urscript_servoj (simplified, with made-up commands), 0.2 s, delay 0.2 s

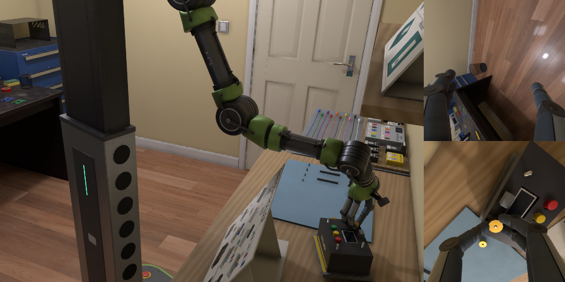R joints 78 20 68 36 -69 114, 254 -732 948, -1 1 -100, -95 32 1, 15, tips 0 -16 144, 12 15 146, -12 17 146. L joints 81 -1 88 0 -83 -46, 216 647 917, 54 41 -74, -62 -40 -67, 126, tips 0 75 145, 12 -74 147, -12 -74 147. Torso joints 822. Base. Camera -751 -1027 1620, 69 59 -41, 66 -75 3
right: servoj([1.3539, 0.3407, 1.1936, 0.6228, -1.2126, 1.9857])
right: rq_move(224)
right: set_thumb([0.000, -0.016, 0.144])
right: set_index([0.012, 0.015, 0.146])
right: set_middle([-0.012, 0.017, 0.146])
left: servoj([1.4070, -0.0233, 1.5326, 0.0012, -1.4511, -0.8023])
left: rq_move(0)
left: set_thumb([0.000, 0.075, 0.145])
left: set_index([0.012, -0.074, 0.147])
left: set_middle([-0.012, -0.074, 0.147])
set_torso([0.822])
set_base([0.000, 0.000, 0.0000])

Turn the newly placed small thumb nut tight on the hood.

right: servoj([1.2724, 0.2426, 1.3367, 0.1760, -0.8957, 2.8703])
right: rq_move(254)
right: set_thumb([0.000, -0.013, 0.143])
right: set_index([0.012, 0.014, 0.145])
right: set_middle([-0.012, 0.014, 0.145])
set_base([0.000, 0.000, -0.0001])
